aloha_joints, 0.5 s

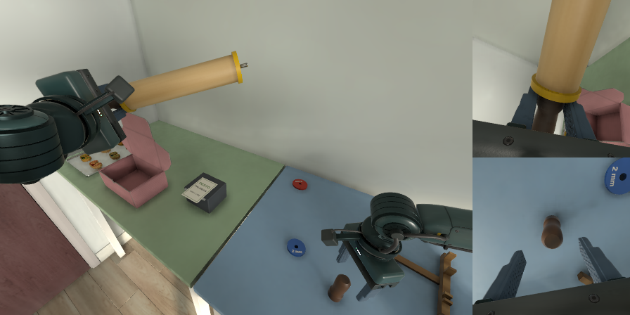R joints 73 78 -94 134 -107 78 -33, 304 -292 109, 0 0 -100, 100 0 0, 70. L joints 133 53 -120 136 -156 71 25, 510 182 462, 99 -3 -11, -11 -24 -97, 32. Torso joints 496. Base. Head -6 34. Camera 118 -9 582, 82 -8 -57, -10 -100 0
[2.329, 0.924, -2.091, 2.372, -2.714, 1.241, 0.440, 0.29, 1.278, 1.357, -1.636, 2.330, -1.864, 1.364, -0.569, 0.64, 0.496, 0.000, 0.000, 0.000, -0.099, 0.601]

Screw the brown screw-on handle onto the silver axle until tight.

[2.327, 0.928, -2.085, 2.374, -2.717, 1.241, 0.456, 0.00, 1.169, 1.276, -1.691, 2.248, -1.995, 1.263, -0.528, 0.64, 0.496, 0.000, 0.000, 0.000, -0.099, 0.601]
